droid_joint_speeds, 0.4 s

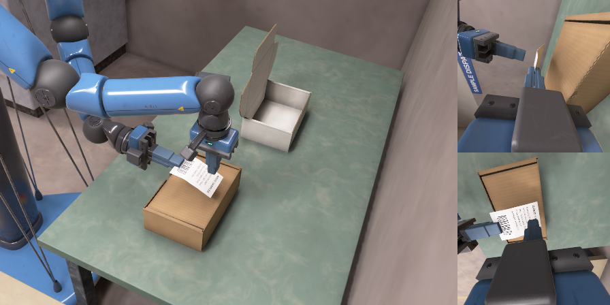R joints -11 37 66 8 -100 -72, 638 -80 181, 1 14 -99, 100 -9 0, 0. L joints -47 4 72 -100 -43 17, 545 -71 148, 99 -9 -7, -7 1 -100, 0. Torso joints 774. Base. Camera 831 -778 888, -17 72 -67, 95 31 9

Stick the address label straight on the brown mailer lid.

[0.02, 0.00, -0.01, 0.01, 0.01, -0.02, 1.00, -0.01, 0.03, -0.03, 0.00, -0.01, 0.00, 1.00, 0.000, -0.002, 0.005, 0.001]
